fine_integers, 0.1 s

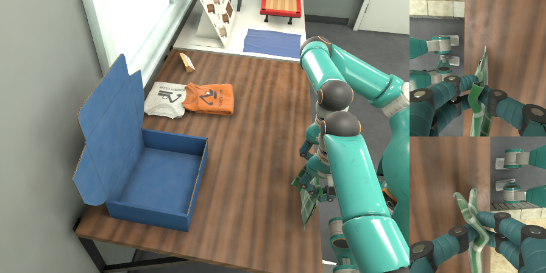R 370 9 165, -9 0 -100, -100 0 9, 0, tips 0 -5 141, 12 7 144, -12 7 144. L 374 117 165, -9 -1 -100, 100 -2 -9, 0, tips 0 6 141, 12 -7 144, -12 -6 144. Base. Camera 594 598 825, 11 -69 -72, -98 -17 1
36962,929,16543,21712,-21726,-988,0,0,-533,14147,1152,654,14388,-1151,706,14411,37369,11679,16548,-21997,-21584,1059,0,0,577,14145,1152,-732,14390,-1152,-598,14408,0,0,0

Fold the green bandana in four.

36984,859,16193,21226,-21348,-1837,0,0,1735,12714,1152,-1244,13378,-1151,-1383,13304,37424,11784,16145,-21507,-21109,1935,0,0,-1720,12646,1151,1178,13450,-1152,1309,13387,13,-20,0
